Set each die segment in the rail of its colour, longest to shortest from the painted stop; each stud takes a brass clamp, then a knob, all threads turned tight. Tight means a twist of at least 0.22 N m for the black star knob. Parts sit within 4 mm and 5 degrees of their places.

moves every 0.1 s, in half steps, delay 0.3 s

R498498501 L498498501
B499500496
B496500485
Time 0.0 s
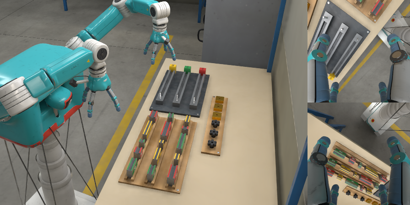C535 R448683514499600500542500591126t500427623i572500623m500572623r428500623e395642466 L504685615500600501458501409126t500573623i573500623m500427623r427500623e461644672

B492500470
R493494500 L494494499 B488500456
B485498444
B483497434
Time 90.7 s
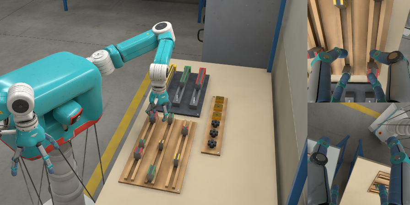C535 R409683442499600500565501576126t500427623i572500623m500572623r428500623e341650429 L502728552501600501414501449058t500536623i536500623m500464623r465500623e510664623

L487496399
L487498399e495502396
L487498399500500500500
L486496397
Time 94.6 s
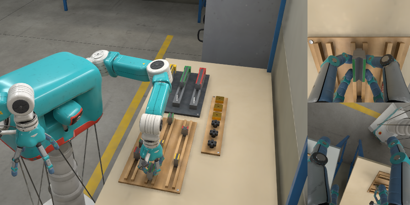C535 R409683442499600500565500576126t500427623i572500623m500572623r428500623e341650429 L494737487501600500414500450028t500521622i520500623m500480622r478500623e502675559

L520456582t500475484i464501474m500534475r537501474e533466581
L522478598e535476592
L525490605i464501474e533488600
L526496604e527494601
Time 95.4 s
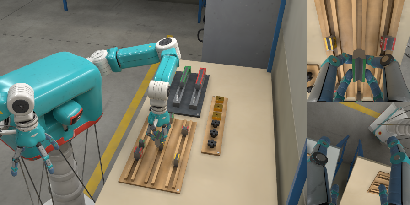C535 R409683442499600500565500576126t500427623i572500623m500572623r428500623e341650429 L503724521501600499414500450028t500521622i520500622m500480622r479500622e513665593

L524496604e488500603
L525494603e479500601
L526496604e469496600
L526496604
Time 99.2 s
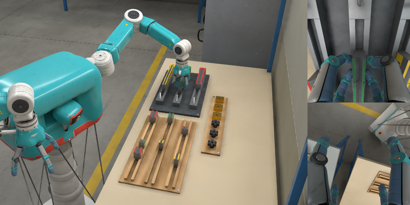C535 R409682442499600500565500576126t500427623i572500623m500572623r428500623e341650429 L532738635501600500414501449028t500521622i520500622m500480622r479500622e471664670

Li464501474m499535474r537501473
L499500503t500486493i478501488m499522488r523501488
Lt500499499i498500499m500502499r503500499
L499498503t500501500i501500500m500499500r499500500
L499496503t500502500i502500500m500497500r497500500
L499494503t500503500i503500500m500497500r497500500
L499492503t500507500i509500500m500492500r493500500
L498484501t500518501i519500500m500482500r482500500
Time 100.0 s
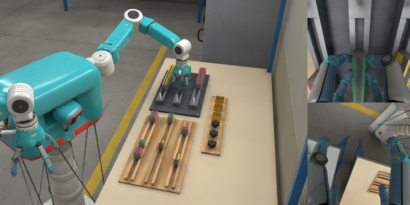C535 R409683442499600500565500576126t500427623i572500623m500572623r428500623e341650429 L532738635501600500414501449032t500523622i522500623m500478623r477500623e471664670

L499470498t500514501i516500500r485500500
L494462490t500508500i510500500m500490500r490500500
L483460473r497500500
L470466450
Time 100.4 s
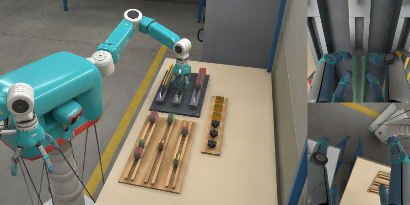C535 R409682442499600500565500576126t500427623i572500623m500572623r428500623e341650429 L532736635501600500414501449055t500535623i534500623m500467623r466500623e470664670

L459482432e508504497
L452494421501500502500e516506495
L448498419
L447498417
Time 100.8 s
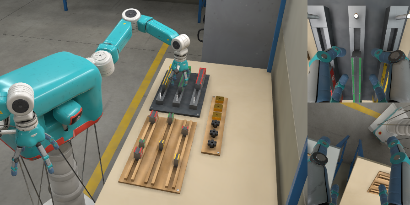C535 R409682442499600500565500576126t500427623i572500623m500572623r428500623e341650429 L527729627501600500414501449065t500539623i540500623m500460623r460500623e470664670

L449498416
L450498418
L449498416
L449498416498500501500
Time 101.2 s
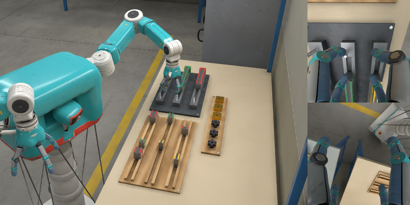C535 R409682442499600500565500576126t500427623i572500623m500572623r428500623e341650429 L516728609501600501414501449065t500539623i540500623m500460623r460500623e476664667

L447502417
L451506424499500503500
L462512437
L471520455
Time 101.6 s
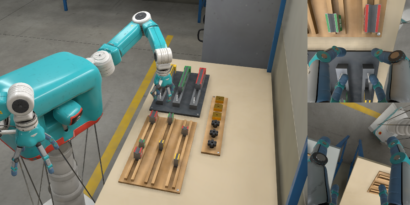C535 R409682442499600500565500576126t500427623i572500623m500572623r428500623e341650429 L504729590500600501414501449065t500539623i540500623m500460623r460500623e489664658

L481524474e525504472
L491520489e512500485
hold
L500500500
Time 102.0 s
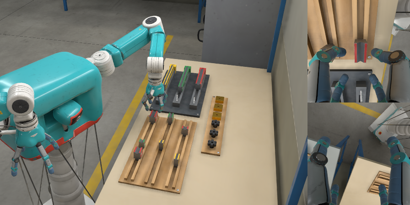C535 R409683442499600500565500576126t500427623i572500623m500572623r428500623e341650429 L497733578499600501414500449065t500539623i540500623m500460623r460500623e499666648

hold
L498498501
L498502501t500496500i495500500m500505500r505500500
L499512503
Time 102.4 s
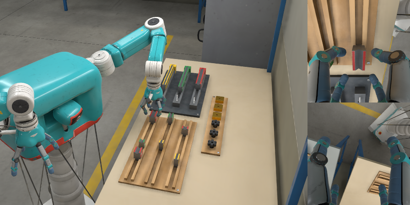C535 R409682442499600500565500576126t500427623i572500623m500572623r428500623e341650429 L496735577499600501414500449065t500539623i540500623m500460623r460500623e499666647

L499520503498502501500t500496500i495500500r505500500
L498524501t500496500i495500500m500505500r505500500
L498524501499500498500t500496500i495500500m500505500r505500500
L500518500t500496500i495500500m500505500r505500500
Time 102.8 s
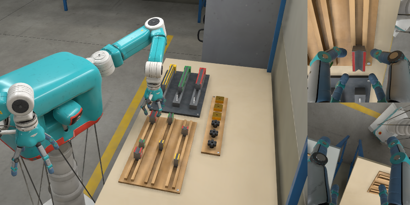C535 R409682442499600500565500576126t500427623i572500623m500572623r428500623e341650429 L496737577499600500414500449059t500536623i536500623m500464623r464500623e499666647

L498510501t500496500i495500500m500505500r505500500
Lt500496500i495500500m500504500r505500500
Lt500496500i495500500m500505500r505500500
Lt500496500i495500500m500505500r505500500
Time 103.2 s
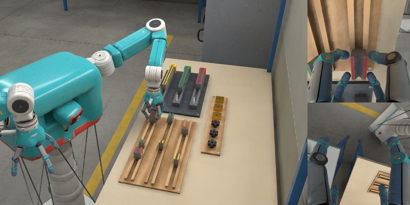C535 R409682442499600500565500576126t500427623i572500623m500572623r428500623e341650429 L496742577500600500414499450049t500532623i531500623m500469623r469500623e500668647

Lt500496500i500500499m500499500r501500500
Lt500496499i492500498m500507498r507500498
Lt500486494i476500489m500523490r523500489
Lt500476487i464500478m500536479r536500478
Lt500473485i462500475m500538475r538500474
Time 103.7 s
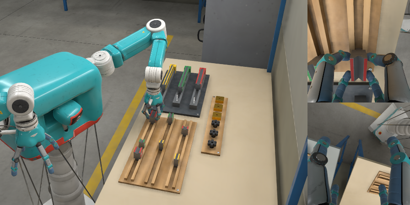C535 R409682442499600500565500576126t500427623i572500623m500572623r428500623e341650429 L496742577500600500414499450041t500527623i528500623m500472623r473500624e500668647

Lt500475486
Lr537500475
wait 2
L500484500
L500468500
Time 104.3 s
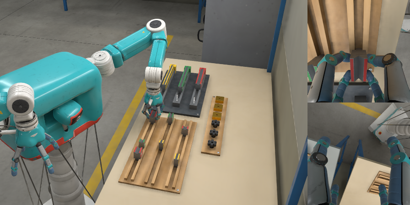C535 R409682442499600500565500576126t500427623i572500623m500572623r428500623e341650429 L496742577500600500414500450036t500525622i525500622m500475622r475500622e500668646

L498448501
L500434504
L519428519
L537432536
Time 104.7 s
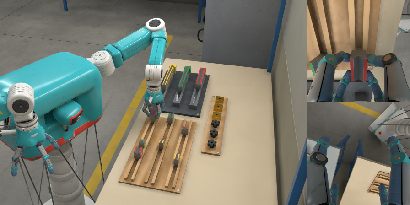C535 R409683442499600500565500576126t500427623i572500623m500572623r428500623e341650429 L496736577500600500414499450036t500525622i525500622m500475622r475500622e499666648

L553454554
L568478566
L574492571
L574496571
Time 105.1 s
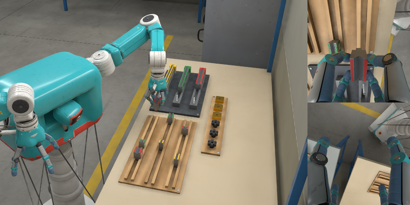C535 R409682442499600500565500576126t500427623i572500623m500572623r428500623e341650429 L504724584500600499414499450036t500524622i525500622m500475622r475500622e491664655

L573496570
L575496569
L575496569
L573494570
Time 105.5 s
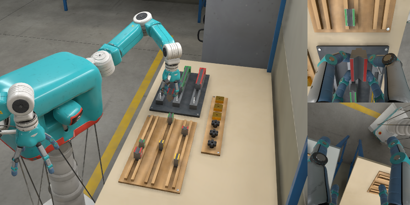C535 R409682442499600500565500576126t500427623i572500623m500572623r428500623e341650429 L521723600499600500414499449036t500524622i525500622m500475622r475500622e484664662

L573494570
L573496570
L571502566
L563508562
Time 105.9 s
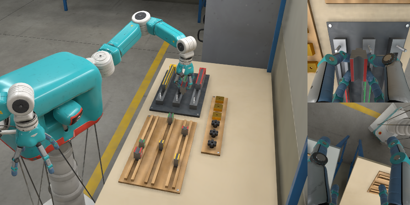C535 R409682442499600500565500576126t500427623i572500623m500572623r428500623e341650429 L537723615499600500414499449036t500524622i525500622m500475622r475500622e483664662

L543524541
L520538520
L506536506
L500524500
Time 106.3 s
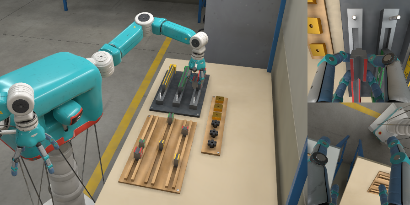C535 R409682442499600500565500576126t500427623i572500623m500572623r428500623e341650429 L551727628499600500414499449036t500524622i525500622m500475622r475500622e487665660

L497508499
hold
hold
hold
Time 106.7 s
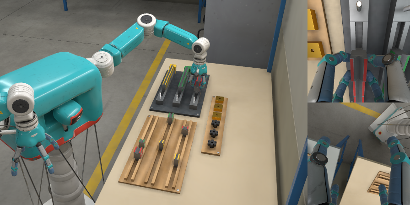C535 R409682442499600500565500576126t500427623i572500623m500572623r428500623e341650429 L552734628499600500414499450036t500524622i525500622m500475622r475500622e488666659

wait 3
L498496501
L499500503
L499504506
L499504506502500499500
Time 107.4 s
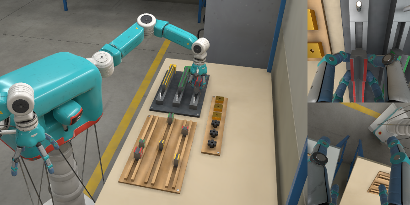C535 R409682442499600500565500576126t500427623i572500623m500572623r428500623e341650429 L552734628499600500414500450036t500524622i525500622m500475622r475500622e488666659

L499504503
L498506501
L498506501
L498506501
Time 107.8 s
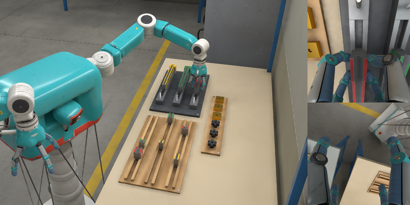C535 R409682442499600500565500576126t500427623i572500623m500572623r428500623e341650429 L552736629500600501414500450036t500524622i525500622m500475622r475500622e488666659

L498504501
L500500504
L500498504
Li464499476m499537475r537499475
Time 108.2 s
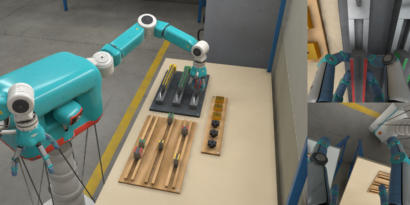C535 R409682442499600500565500576126t500427623i572500623m500572623r428500623e341650429 L552738629500600501414500449036t500524622i525500622m500475622r475500622e489666659

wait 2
L499498503t500484493i476499489m499525488r525499488
Lt500497499i495500499m500505499r505500499
L499496503t500501500i501500500m500499500r499500500
L499494503t500502500i502500500m500498500r498500500
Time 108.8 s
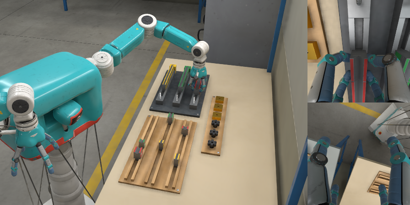C535 R409683442499600500565500576126t500427623i572500623m500572623r428500623e341650429 L552738630500600501414500450036t500525622i525500622m500475622r475500622e489666659

L499492503t500503500i503500500m500497500r497500500
L498488501t500506500i506500500m500494500r493500500
L498474501t500512501i512500500m500488500r488500500
L498462497t500509501i510500500
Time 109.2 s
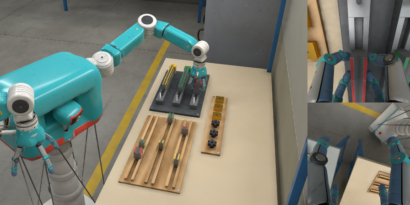C535 R409683442499600500565500576126t500427623i572500623m500572623r428500623e341650429 L552738630500600501414500450043t500528622i528500623m500472623r472500623e488666659

L494454480500498500500i506500500m500494500r494500500
L487456458500496500500
L480470432500492500500
L475486409498488501500
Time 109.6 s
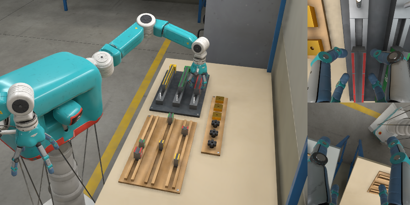C535 R409682442499600500565500576126t500427623i572500623m500572623r428500623e341650429 L552731628500600501414500449063t500538623i538500623m500461623r462500623e488665660

L474496400498486501500
L472498401500486500500
L472498401500484500500
L471498400500484500500
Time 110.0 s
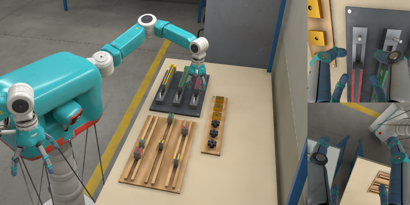C535 R409682442499600500565500576126t500427623i572500623m500572623r428500623e341650429 L547727610500600500418500442064t500538623i538500623m500461623r461500623e492666656

L471496400500484500500
L472498401500482500500e539504446
L472498401498482501500e539502439
L472496401498482501500e537504436
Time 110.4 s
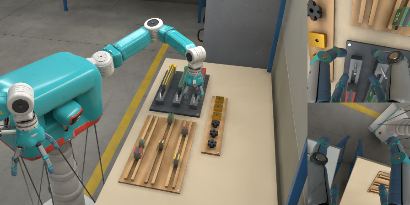C535 R409682442499600500565500576126t500427623i572500623m500572623r428500623e341650429 L541727587500600501426501433064t500538623i538500623m500461623r461500623e500668647

L472498401500480500500
L472498401500480500500
L472498401500482500500
L472496401500482500500
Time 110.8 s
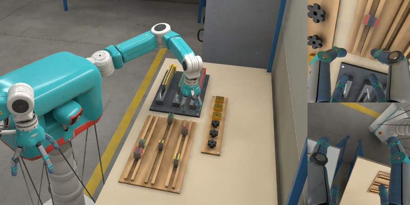C535 R409683442499600500565500576126t500427623i572500623m500572623r428500623e341650429 L535727565500600501436501423064t500538623i538500623m500461623r461500623e509669632

L472496401498482501500
L472498401498482501500
L471498402499482498500e506498409
L471498402499482498500
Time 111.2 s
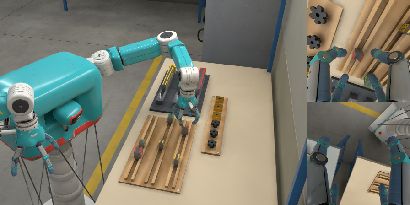C535 R409683442499600500565500576126t500427623i572500623m500572623r428500623e341650429 L529727543499600501448500415064t500538623i538500623m500461623r461500623e514671614

L472498401500484500500
L472502404500484500500
L476510418500484500500
L481516436499486498500
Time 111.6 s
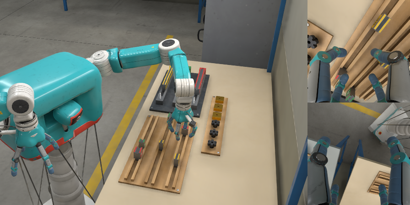C535 R409682442499600500565500576126t500427623i572500623m500572623r428500623e341650429 L523727521500600501460501408064t500538623i538500623m500461623r461500623e514672592

L489522460497486499500
L494524480498488501500
L496514493500494500500
L497502499
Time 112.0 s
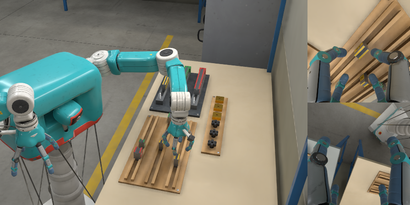C535 R409683442499600500565500576126t500427623i572500623m500572623r428500623e341650429 L519731506500600501471500404064t500538623i538500623m500461623r461500623e512674578

hold
hold
hold
hold
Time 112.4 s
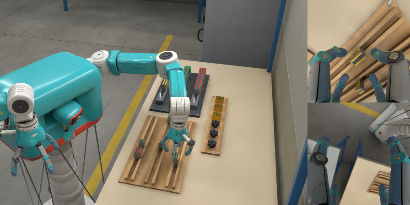C535 R409683442499600500565500576126t500427623i572500623m500572623r428500623e341650429 L519733505500600501474501404064t500538623i538500623m500461623r461500623e511676577

Lt500519500i491500500m500509501r509500500
Lt500516501m500507502
Lt500523497m500516496
Lt500526493i497500500m500516496
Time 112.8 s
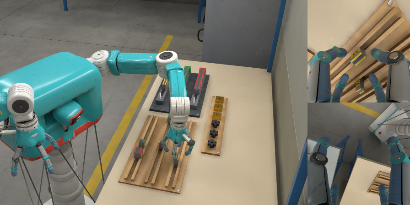C535 R409683442499600500565500576126t500427623i572500623m500572623r428500623e341650429 L519733505499600501474500404066t500542624i537500623m500463623r463500623e511676577

Lt500524492m500516495
Lt500517494m500515494
Lt500511496m500514493
Lt500508497m500514492
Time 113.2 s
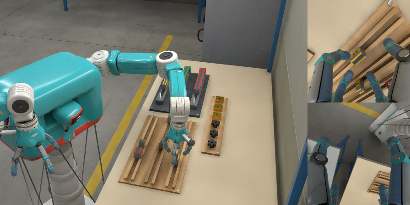C535 R409683442499600500565500576126t500427623i572500623m500572623r428500623e341650429 L519733505499600501473500404080t500573619i530500623m500480621r470500623e511676577

Lt500507497m500513491
Lt500507496m500512490
Lt500507497m500511490
Lt500506496m500510489
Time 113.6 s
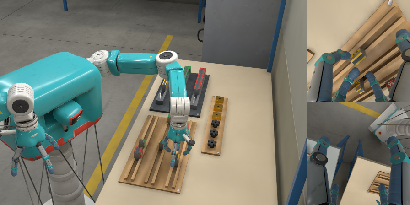C535 R409683442499600500565500576126t500427623i572500623m500572623r428500623e341650429 L519733505499600501474500404076t500586614i530500623m500496612r470500623e511676577

L498500501t500506496m500509489
L500514500499498498500t500507495m500509488
L501526502m500508488
L501526502499498498500t500506495m500507488
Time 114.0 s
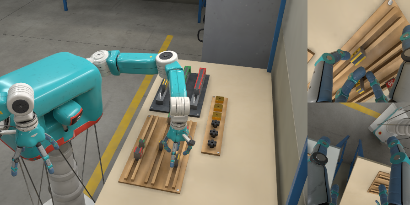C535 R409683442499600500565500576126t500427623i572500623m500572623r428500623e341650429 L519733505499600501474500404071t500593610i530500623m500508599r470500623e511676577

L498520501m500504489
L498514501t500501498m500502491
L498508501m500500493
Lt500500499m500500496
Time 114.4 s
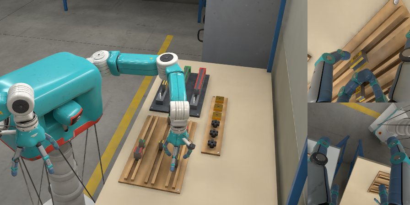C535 R409683442499600500565500576126t500427623i572500623m500572623r428500623e341650429 L519739505501600500475500403070t500601604i530500623m500517586r470500623e512678577

Lt500504496
Lt500505495
hold
Lt500502498i491500500r509500500
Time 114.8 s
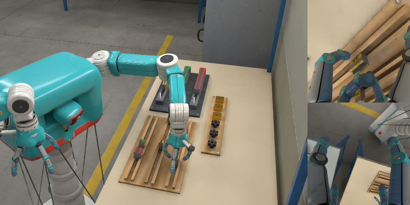C535 R409683442499600500565500576126t500427623i572500623m500572623r428500623e341650429 L519741505501600500475500403067t500597607i530500623m500517579r470500623e512679577

Li493500502r507500502
Li493500501r507500501
Li493500501r507500501
Li492500500r508500500
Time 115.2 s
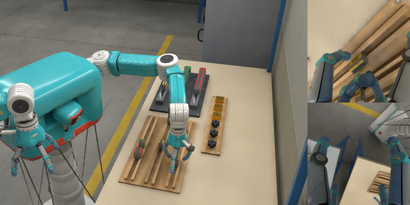C535 R409683442499600500565500576126t500427623i572500623m500572623r428500623e341650429 L519741505501600500475500403071t500602603i525500624m500517579r475500624e512679577

Li492500500r508500500
Li490500498r510500498
Li489500497r511500497
Li489500497r511500497
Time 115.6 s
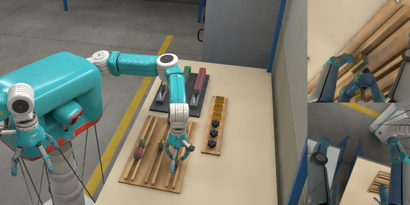C535 R409683442499600500565500576126t500427623i572500623m500572623r428500623e341650429 L519741505501600500475500403072t500602602i518500625m500517579r483500625e512679577

Li489500496r512500496
Li488500495
hold
hold
hold
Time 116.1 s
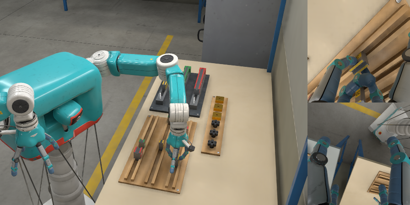C535 R409683442499600500565500576126t500427623i572500623m500572623r428500623e341650429 L519740505501600500475500403072t500602602i513500625m500517579r487500625e512679577

hold
L499500503
L499502503
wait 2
L499488503
L499472503
L498450501
L498432504
L496424524
